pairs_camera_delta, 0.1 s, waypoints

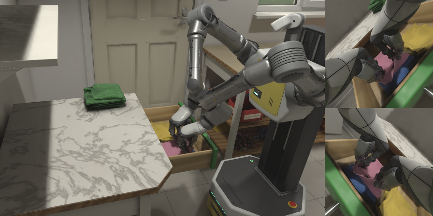R 77 137 1276, -6 88 47, -78 25 -58, 0, tips 17 42 135, 25 55 136, 6 54 136, -11 52 132. L 102 172 1212, -7 87 50, 100 7 2, 0, tips 17 -43 135, 25 -52 135, 8 -53 136, -11 -51 131. Base. Camera 1457, 5 -87 -49

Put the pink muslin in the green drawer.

R: position x=+5 y=+2 z=+3 rotation rx=+0.7 ry=+0.2 rz=-0.9 thumb thumb_x=+3 thumb_y=+21 thumb_z=-8 index index_x=-3 index_y=-13 index_z=-5 middle middle_x=+0 middle_y=-5 middle_z=-3 ring ring_x=+0 ring_y=+0 ring_z=+0 | L: position x=+6 y=+3 z=+4 rotation rx=-0.2 ry=+1.3 rz=-1.8 grip=+1 thumb thumb_x=+2 thumb_y=-19 thumb_z=-7 index index_x=-3 index_y=+10 index_z=-4 middle middle_x=-1 middle_y=+7 middle_z=-4 ring ring_x=+0 ring_y=+0 ring_z=+0 | base forward=+0 left=+0 turn_left=+0.0
